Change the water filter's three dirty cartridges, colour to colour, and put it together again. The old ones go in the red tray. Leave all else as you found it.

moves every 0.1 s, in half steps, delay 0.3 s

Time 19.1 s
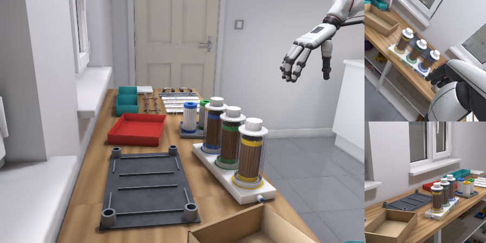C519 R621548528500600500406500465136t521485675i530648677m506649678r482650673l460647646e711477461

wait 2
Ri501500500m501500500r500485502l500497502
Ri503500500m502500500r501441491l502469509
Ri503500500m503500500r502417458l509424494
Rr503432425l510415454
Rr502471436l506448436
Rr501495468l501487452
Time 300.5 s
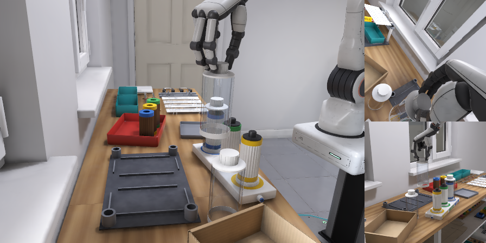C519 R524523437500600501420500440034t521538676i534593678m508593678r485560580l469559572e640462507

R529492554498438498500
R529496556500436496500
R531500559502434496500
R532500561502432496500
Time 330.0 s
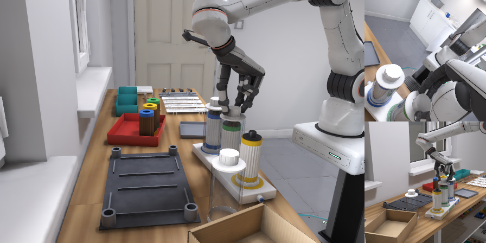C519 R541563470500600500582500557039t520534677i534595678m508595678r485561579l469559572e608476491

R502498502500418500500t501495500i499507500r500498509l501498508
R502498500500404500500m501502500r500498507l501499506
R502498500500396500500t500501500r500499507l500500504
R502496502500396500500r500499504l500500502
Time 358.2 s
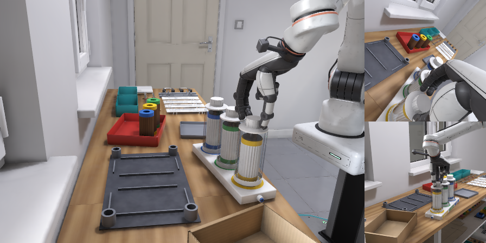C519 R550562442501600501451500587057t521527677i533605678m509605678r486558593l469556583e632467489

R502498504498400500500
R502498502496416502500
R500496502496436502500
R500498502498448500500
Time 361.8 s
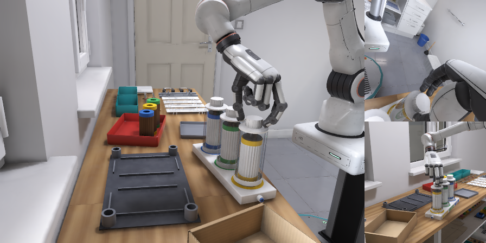C519 R550562443500600500583500445050t521530677i533602678m509602678r486557594l470556584e612472496

R500498502500506502500t503531490i498486495m499488494r500500496l500500496
R502498502500528502500t505546482i497477492m499479491r500500496l501500496
R502498502500552500500t505545482r500500496l501501496
R502496502500574500500t505546482i497476492m499478492r500500496l501501497
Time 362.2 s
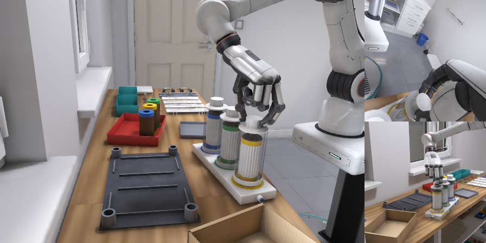C519 R550562443500600500582500443037t521538676i533595678m509596677r486557593l470556584e612472496

R502498502498590502500r500501496l501501497
R504498502498596502500r500501496l500501497
R502498500498596502500
R502498500500588502500t506545482m499479492r500501496l500501497
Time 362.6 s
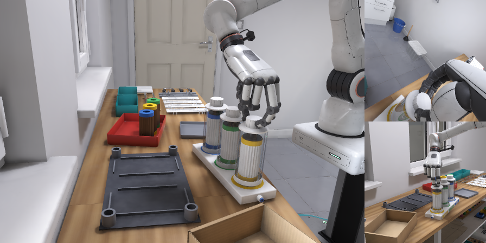C519 R550562443501600501550500414034t521539676i534594677m509594677r486557587l470557578e619468501

R502500500500578504500
R502500500498570504500t505543483i497478493m499481492r500501496l500501497
R502500500498558504500
R502500500500550502500m500481493r499502498
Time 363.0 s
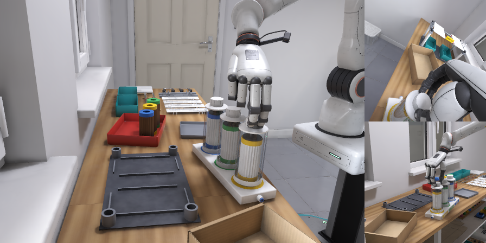C519 R550562443502600501484501401034t521539676i534594677m508594677r486559583l469558575e639463508

R502500500502548502500
R500502500502546502500t505542484r499502499
R500502502500542502500i496479494m499481493
R500502502500538502500t505541485m499482493
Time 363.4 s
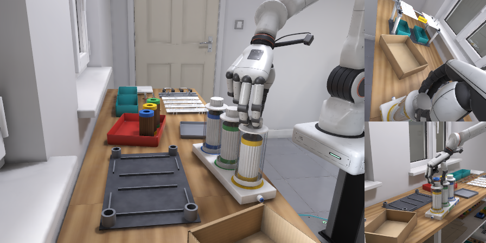C519 R550562443501600500444500417034t521539676i534594677m509594677r486560580l469559572e652462512

R500502502502538502500
R500502502502538500500t504540485
R500502502502536500500
R500502502502538500500t504539486i497479494m500483494
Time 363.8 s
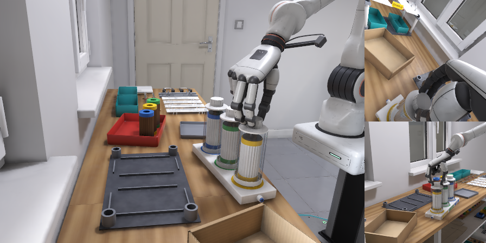C519 R551562443500600499422500438034t521539676i534594678m508594677r485561580l469559572e657462515

R500502502502540500500
R498502502502540500500
R498502502502540500500
R498502502504546500500t503537487i497481494m499484494
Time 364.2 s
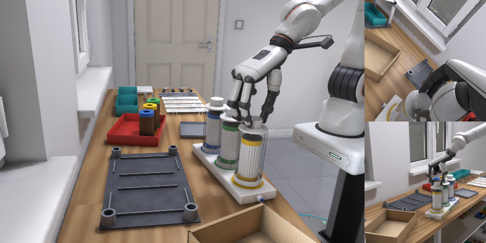C519 R551562443500600499407500463034t521539676i534594678m509594677r485561580l469559572e659462517

R498502504504558500500
R498502504502570500500
R498502504502582500500
R498500504502590500500
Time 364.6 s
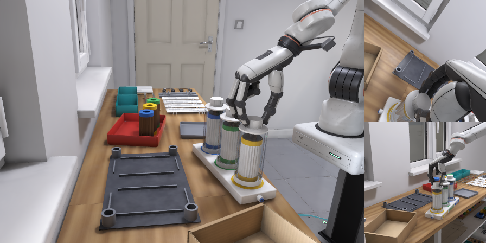C519 R551562442500600499400500495034t521539676i533594678m509594677r485561580l469559572e656462516

R498500504504596498500
R498500504504598498500
R498500504502596498500
R498500504502596498500
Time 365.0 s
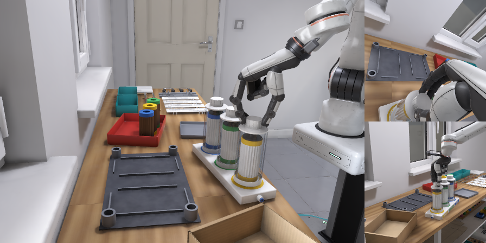C519 R551562442499600498416500555034t521538676i533594678m508594677r485561580l469559572e646462506

R498500504502596498500
R500500504502598498500
R500500504500598498500
R500500504500596498500
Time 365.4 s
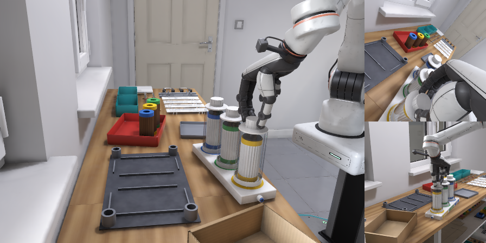C519 R551562442499600499474500596034t521538676i533594678m508594677r485561579l469559572e632467489

R500498504500588498500
R500498504498574498500
R500498504498546498500
hold
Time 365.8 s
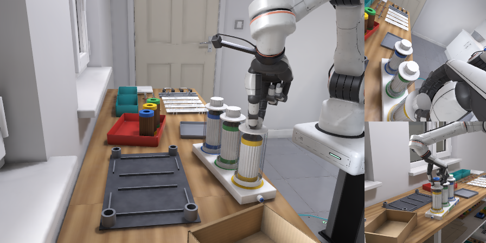C519 R550562442498600501544500590034t520538676i533594678m508594677r485561579l469559572e617475479

hold
R502496504t504534489i498483495m500486495
Rt501516496i499492498m500493498
Rt499500500i500501500m500501500
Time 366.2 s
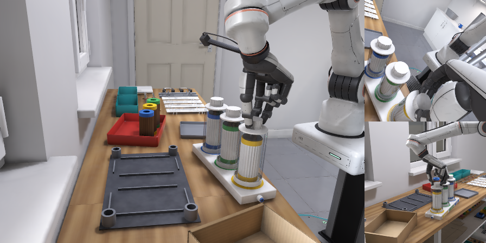C519 R550563443499600501567500574034t520538676i533594678m508594677r485561579l469559572e611478479

R502496502498498498500t500499500
R502496502500496500500t500499500i500502500m500502500
R500496502500492500500t500499500i500502500m500502500
R500498502500470500500t500497500i500504500m500504500
R502498504500444500500t501491499i500509500m500509500r501497504l501498505
R504498502500418500500t501492500i500507500r500497509l500498504
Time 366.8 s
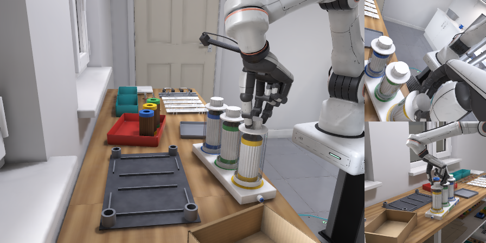C519 R551562443500600500566500575039t520535677i533596678m508596678r485561579l469559572e611478479

R502498504500402500500t501495500m501504500r500497509l501498508
R502498504500396500500t501499500i500501500m501501500r500499503l500499505
R502498504500396502500r500500503l500500504
R502496502500396502500t500501500r500500503l501500502
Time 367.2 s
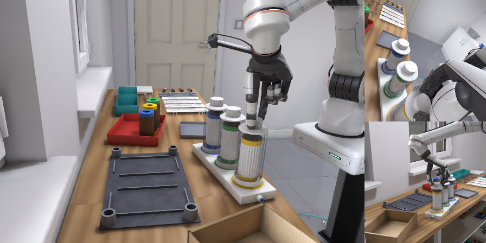C519 R550562443500600500533500595055t521528676i533604678m508604678r486558584l469557576e618475480

R502496502500396500500l501500502
R500498504498396500500r500500503l501500502
R500498504498396502500r500500503l500499502
R502498504498398502500r500500502
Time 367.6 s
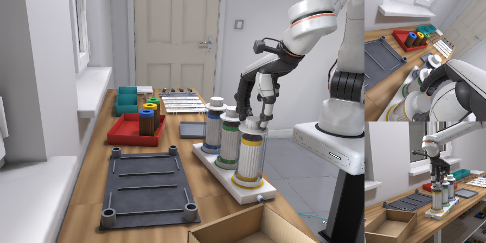C519 R550562443500600500456500590056t521527676i533605678m509605678r486557590l469556582e633466491

R504498502498402500500
R502498504496418500500l501500500
R500496504496440502500
R500498502496450502500
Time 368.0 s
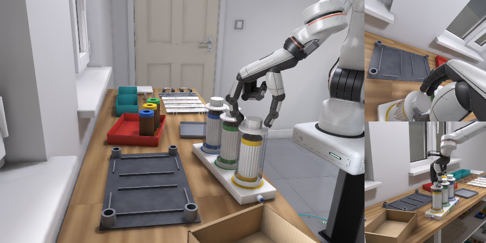C519 R550562443501600501406501534056t521528676i533605678m509605678r486557594l469555584e648462508

R500498502498452500500
R500498502498454500500
R500498502496460500500
R500498502496464500500
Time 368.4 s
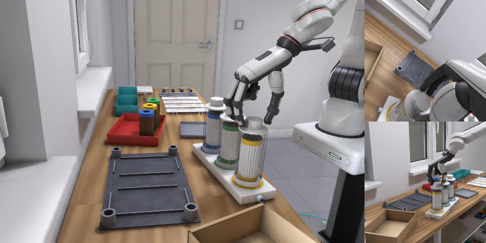C519 R551562443501600501402501482056t521528676i533605678m509605678r486557594l470556584e656462516

R500498502498464500500
R500498502498464500500
R498498502498464498500
R498498500498462498500
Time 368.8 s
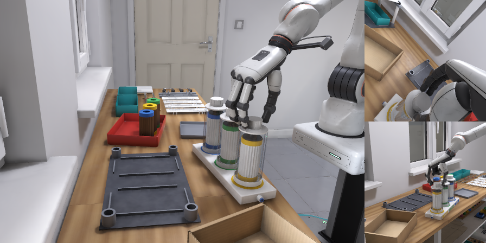C519 R551562443500600500412501452056t521528676i533605678m509605678r486557594l470556584e658462516

R500498500498458498500
R500498500498458498500
R500498500498460498500
R500498502498456498500
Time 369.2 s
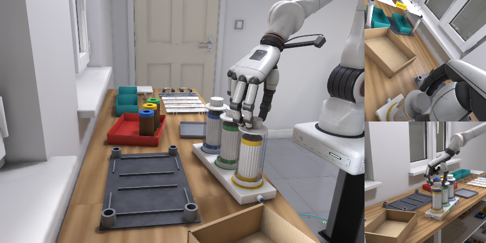C519 R550562443500600501429501430056t521528676i533605678m509605678r486557594l470556584e656462514

R500498502498446498500
R500498502498436498500
R500500500498430498500
R498500500500420498500
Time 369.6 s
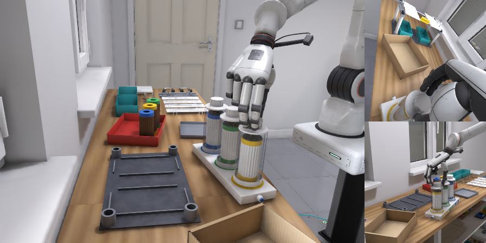C519 R551562443500600501455501411056t521528676i533605678m509605678r486557594l470556584e650462512

R498500502500410498500
R500498502500402496500
R500498502502400496500
R500500502502412496500
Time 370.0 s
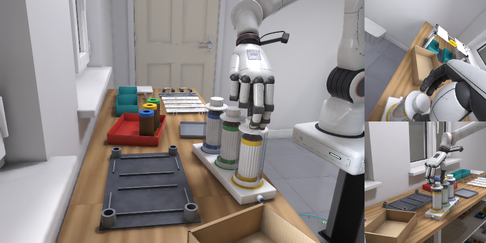C519 R550562443499600500507500400056t521528676i533605678m509605678r486557594l470556584e636463507

R500502502504428496500
R502500502504458496500
hold
R502500502502498498500
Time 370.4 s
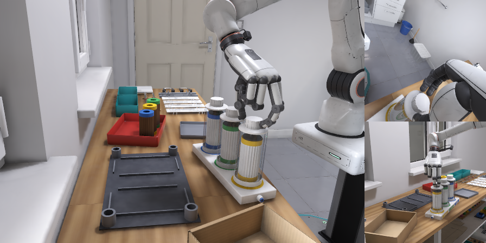C519 R550562443498600499571500430056t521528676i533605678m509605678r486557594l470556584e617469499

hold
hold
R502500502t500502500i500497500m500498500
R502502502500502500500t500507500i500492500m500493500
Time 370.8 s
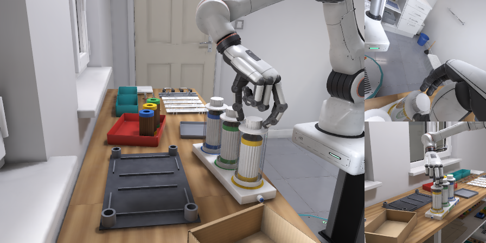C519 R550562443500600500583500444056t521528676i533605678m509605678r486557594l470556584e612472496

Rt500511500i500488500m500488500
R502498502500502500500t500511500i500489500m500488500
R502498502500502500500t500508500i500494500m500495500
R502498504500508500500t501507499i500495499m500497499
